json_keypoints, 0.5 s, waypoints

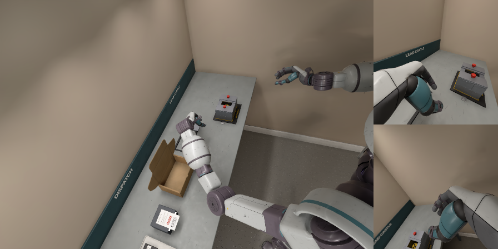R 611 -427 366, 71 45 -54, 53 -85 1, 43, tips 22 26 153, 34 90 154, 9 89 155. L 848 28 153, -16 -55 -82, -96 27 1, 22, tips 21 -28 154, 22 -87 155, 9 -55 93. Base. Camera 136 511 1204, 57 -29 -77, -62 -77 -17
{"right": {"points": [525.7, -480.5, 431.0, 594.5, -400.3, 366.0, 628.1, -453.4, 366.4], "thumb": [21.7, 26.1, 152.8], "index": [34.0, 89.8, 154.1], "middle": [9.4, 88.8, 154.8]}, "left": {"points": [867.3, 94.2, 251.8, 827.8, 34.2, 153.4, 868.5, 22.7, 153.2], "thumb": [21.1, -28.3, 153.7], "index": [22.2, -87.4, 154.9], "middle": [9.0, -54.7, 93.1]}, "base": [0.0, 0.0, 0.000]}

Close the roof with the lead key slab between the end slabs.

{"right": {"points": [526.0, -480.5, 430.8, 594.7, -400.2, 365.7, 628.4, -453.5, 366.1], "thumb": [21.7, 26.2, 152.8], "index": [34.1, 89.7, 154.1]}, "left": {"points": [876.6, 164.8, 204.0, 879.7, 77.5, 119.0, 920.3, 89.3, 119.0], "thumb": [20.9, -28.4, 153.7], "index": [21.9, -87.5, 154.8], "middle": [9.0, -54.7, 93.2]}, "base": [0.0, 0.1, 0.000]}
